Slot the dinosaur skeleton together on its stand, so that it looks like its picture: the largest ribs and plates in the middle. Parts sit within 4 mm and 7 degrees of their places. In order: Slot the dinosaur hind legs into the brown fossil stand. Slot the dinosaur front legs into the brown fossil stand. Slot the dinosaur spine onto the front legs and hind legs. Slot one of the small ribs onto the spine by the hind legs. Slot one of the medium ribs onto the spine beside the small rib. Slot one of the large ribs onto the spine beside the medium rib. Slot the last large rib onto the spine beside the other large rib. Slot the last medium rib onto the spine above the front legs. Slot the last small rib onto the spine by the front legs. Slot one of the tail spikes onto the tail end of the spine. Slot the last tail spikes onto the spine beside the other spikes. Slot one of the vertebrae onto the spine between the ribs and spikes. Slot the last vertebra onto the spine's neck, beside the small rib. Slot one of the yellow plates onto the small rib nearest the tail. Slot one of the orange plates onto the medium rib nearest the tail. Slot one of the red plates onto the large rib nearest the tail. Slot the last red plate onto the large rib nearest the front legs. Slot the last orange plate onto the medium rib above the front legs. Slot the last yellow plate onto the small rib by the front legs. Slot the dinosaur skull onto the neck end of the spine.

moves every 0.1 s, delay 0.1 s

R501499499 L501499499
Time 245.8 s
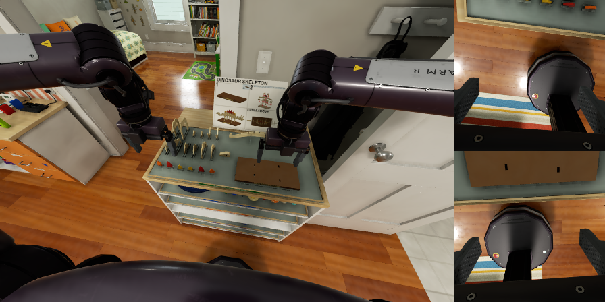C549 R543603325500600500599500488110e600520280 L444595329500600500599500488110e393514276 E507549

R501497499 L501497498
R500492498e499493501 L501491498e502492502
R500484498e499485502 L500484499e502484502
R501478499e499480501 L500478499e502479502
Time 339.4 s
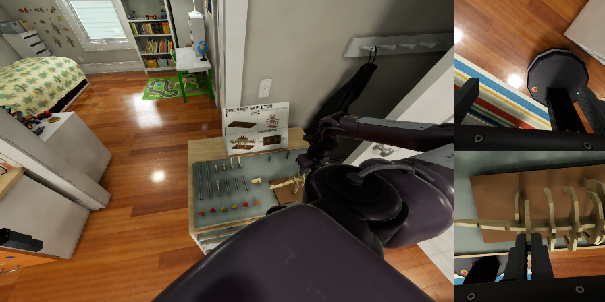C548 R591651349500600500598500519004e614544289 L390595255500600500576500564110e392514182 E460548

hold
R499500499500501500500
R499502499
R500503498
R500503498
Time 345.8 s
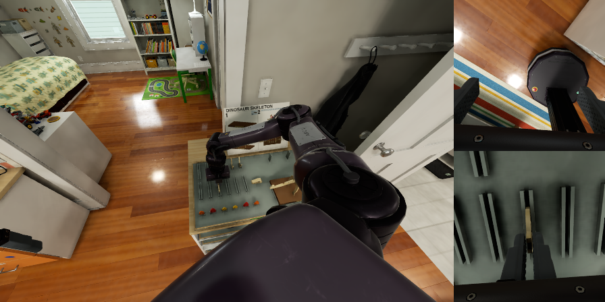C548 R490679350499600500598501518004e554571340 L390595255500600500576500564110e393514181 E460548

hold
R501498500
R501491500
R502482499
R510476498
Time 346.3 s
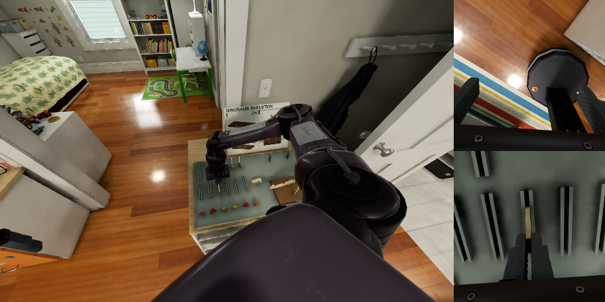C548 R491675350499600500598501518004e556569340 L390595255500600500576500564110e393514181 E460548

R521474498
R535477498
R545481498
R550484498
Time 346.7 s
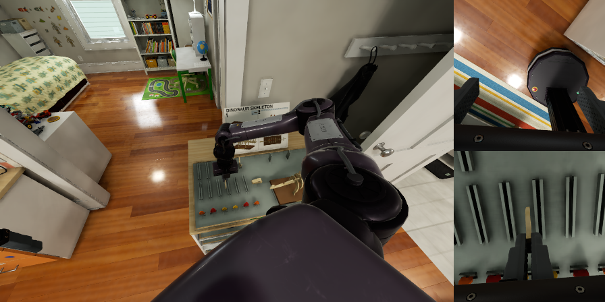C548 R504665349499600500598501518004e571563337 L390595255500600500576500564110e393514181 E460548

R550486497
R550487497
R550487498500500499500
R550487497
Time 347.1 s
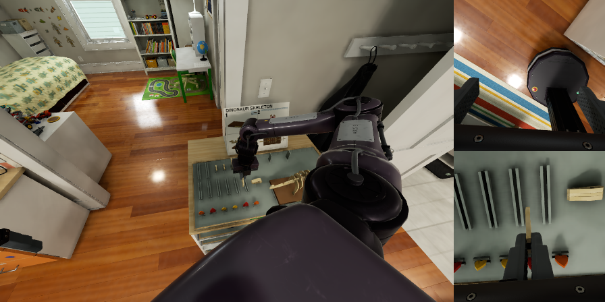C548 R526659349499600500598501519004e589557327 L390595255500600500576500564110e393514181 E460548

R549486497
R549486497
R550486497
R550486497e525492465
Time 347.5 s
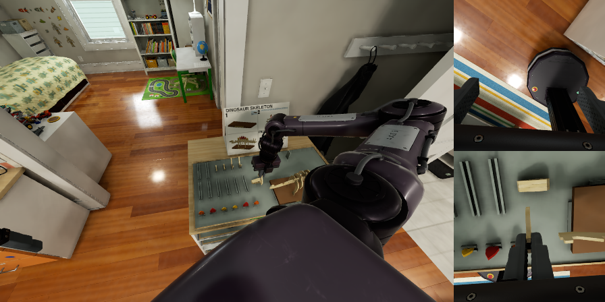C548 R548653348499600500598501519004e604551311 L390595255500600500576500564110e393514181 E460548

R550487498
R549487498
R549487497
R545489497
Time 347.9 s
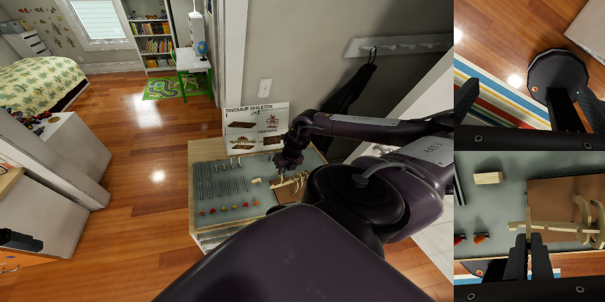C548 R570648348499600500598501519004e612547295 L390595255500600500576500564110e392514182 E460548

R540492497
R528501498
R516510499e500502499
R506515499e499505504
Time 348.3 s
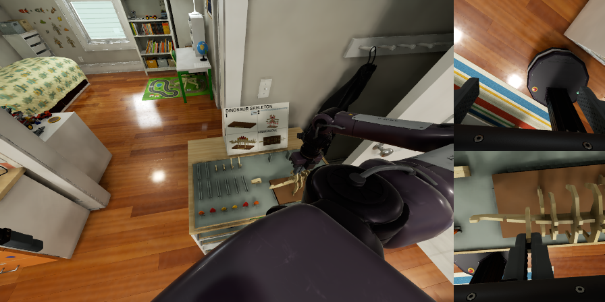C548 R583648348499600500598501519004e614545289 L390595255500600500576500564110e392514182 E460548

R501515499
R500509498
hold
R500499498
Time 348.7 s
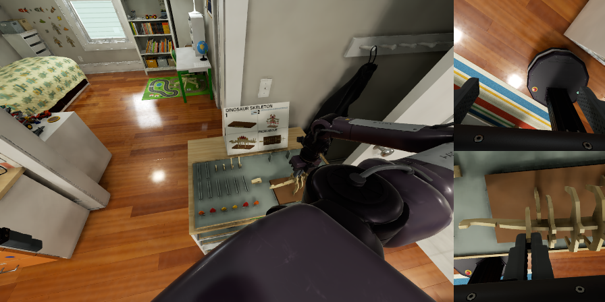C548 R583653347500600500598500518004e613546290 L390594255500600500577500564110e393514181 E460548

hold
hold
R499500499
R499501499500501500500
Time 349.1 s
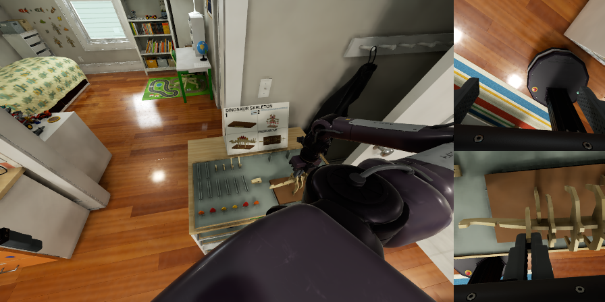C548 R583653347500600500598500518004e613546291 L390594255500600500576500564110e392514182 E460548

R499502499
R500502498
R500503498
R500504498
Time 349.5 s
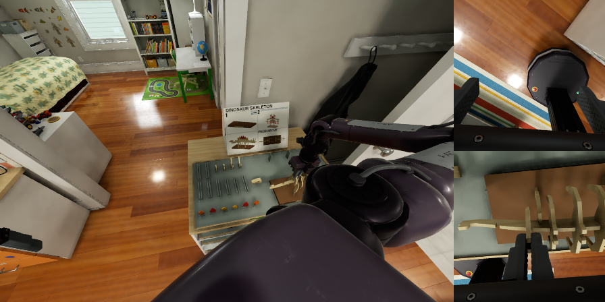C548 R583654347500600500598500518004e613546291 L390594255500600500576500564110e392514182 E460548

R500504499
R500505499
R500505499
R499505499
